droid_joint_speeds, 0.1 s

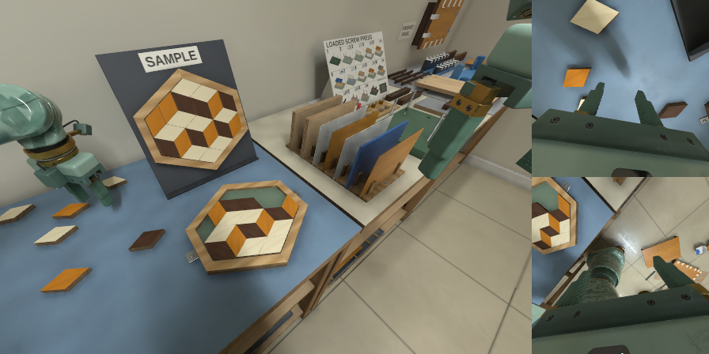R joints 151 60 -94 121 -103 136 -164, 379 -256 280, 0 0 -100, 0 -100 0, 110. L joints 112 59 -96 91 128 -109 51, 563 370 61, -2 0 -100, -26 -97 0, 55. Torso joints 183. Base. Camera 222 -6 420, 73 -5 -68, -7 -100 0

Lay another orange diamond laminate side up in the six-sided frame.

[0.00, 0.00, 0.00, 0.00, 0.00, 0.00, 0.00, 0.00, -0.21, 0.15, 0.23, -0.56, -0.04, -0.08, -1.31, 0.50, 0.000, 0.000, 0.000, 0.00]
